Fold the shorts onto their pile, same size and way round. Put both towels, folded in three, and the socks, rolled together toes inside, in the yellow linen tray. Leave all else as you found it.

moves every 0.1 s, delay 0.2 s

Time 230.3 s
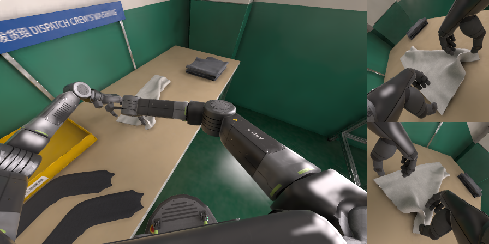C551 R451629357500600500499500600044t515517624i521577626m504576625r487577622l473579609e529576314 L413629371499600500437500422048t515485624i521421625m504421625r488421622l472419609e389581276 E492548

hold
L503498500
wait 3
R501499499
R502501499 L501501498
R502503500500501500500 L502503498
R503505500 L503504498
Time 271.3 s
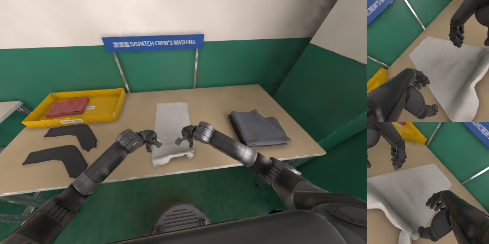C548 R507647347500600500460500592055t515512624i521582625m504582625r487582622l472584609e586615289 L458647341500600500485500401056t515488624i521418625m504418625r487418621l472416609e403618258 E492548

R498497527500502500500 L496498527500498500500
R498497520 L498498520
R500498510501501500500 L499498510501499500500
hold
hold
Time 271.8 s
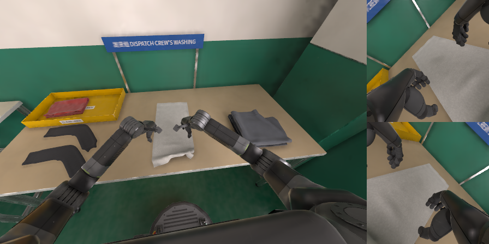C548 R505646361500600499463501593055t515512624i521582625m504582625r487582622l472584609e580612295 L456646354500600499488499401056t515488624i521418625m504418625r487418621l472416609e408615267 E492548

hold
hold
hold
R501509498500502500500r500501500 L505509501500501500500r500499500l500499500
R502519497500504500500 L511519502500502501500
R503525495500505500500 L515525503500503501500
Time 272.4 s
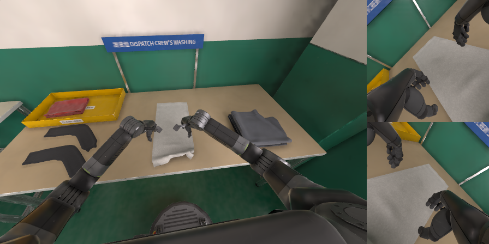C548 R506646361500600500463500593055t515512624i521582625m504582625r487582622l472584609e580612296 L456646355500600500489500401056t515488624i521418625m504418625r487418621l472416609e408615268 E492548

R504521496500505500500 L514521503501503500500
R503513497 L508513502
R501505498 L503505500
R500500499501501500500 L500500499500500500500
hold
